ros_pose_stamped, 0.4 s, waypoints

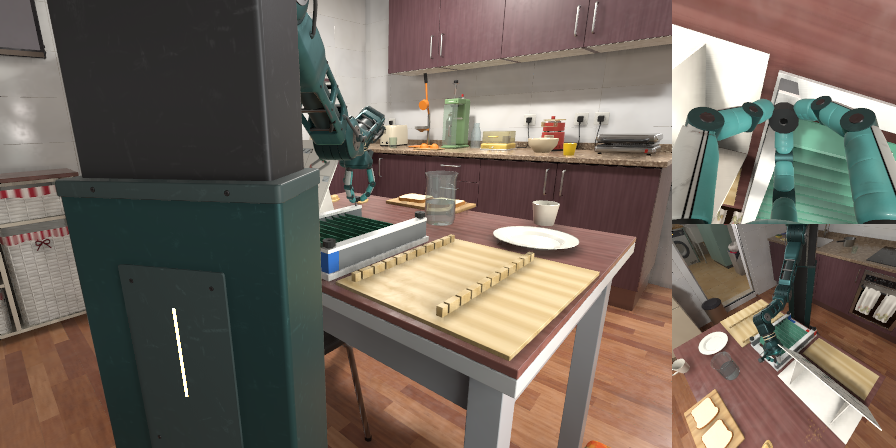R 672 2 96, 6 4 -100, -71 -70 -7, 22, tips 0 -20 152, 17 10 152, -16 9 152. Base. Camera -450 -238 322, 93 25 -26, 26 -97 -2
pose: {position: {x: 0.6719, y: 0.0023, z: 0.0962}, orientation: {x: -0.921, y: 0.388, z: -0.022, w: 0.029}}
gripper: {position: 0.0216}
thumb: {thumb_x: 0.0000, thumb_y: -0.0196, thumb_z: 0.1519}
index: {index_x: 0.0167, index_y: 0.0097, index_z: 0.1519}
middle: {middle_x: -0.0160, middle_y: 0.0092, middle_z: 0.1517}
base: {forward: 0.0000, left: 0.0000, turn_left: 0.000}

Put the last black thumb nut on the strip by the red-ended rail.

pose: {position: {x: 0.6722, y: 0.0025, z: 0.0872}, orientation: {x: -0.919, y: 0.392, z: -0.025, w: 0.025}}
gripper: {position: 0.0070}
thumb: {thumb_x: 0.0000, thumb_y: -0.0078, thumb_z: 0.1465}
index: {index_x: 0.0017, index_y: 0.0007, index_z: 0.1438}
middle: {middle_x: -0.0013, middle_y: 0.0004, middle_z: 0.1438}
base: {forward: 0.0001, left: 0.0000, turn_left: 0.000}
